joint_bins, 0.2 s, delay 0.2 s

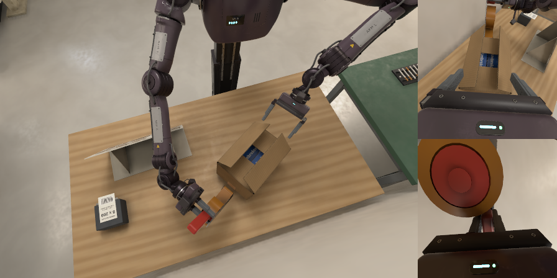R joints 49 26 -56 30 -4 47 84, 766 -228 272, 76 65 0, -53 62 57, 22. L joints 89 64 -109 126 -27 -16 89, 479 87 325, 46 -54 -70, -76 -65 0, 109. Torso joints 916. Base. Camera 797 -213 1069, -38 3 -92, 15 99 -3

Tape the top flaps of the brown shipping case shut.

115 140 136 154 132 114 128 0 117 116 126 113 139 134 116 254 128 128 128 128
